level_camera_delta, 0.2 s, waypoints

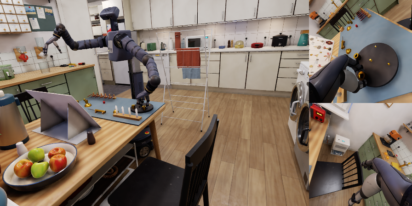R -874 84 1593, 0 100 0, -85 0 -53, 96, tips 15 -12 123, 21 106 124, 4 106 125, -13 107 122, -28 104 102. L -109 472 1184, 0 100 -1, 93 0 -36, 17, tips 15 -28 125, 24 -61 126, 6 -60 126, -10 -42 56, -22 -42 51. Base. Camera 1270, -3 35 93, 100 7 0

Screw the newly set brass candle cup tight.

R501500500t500500500 L504499501501534499486t501496499i499504499m500503499r500499500l501500500 B500500500
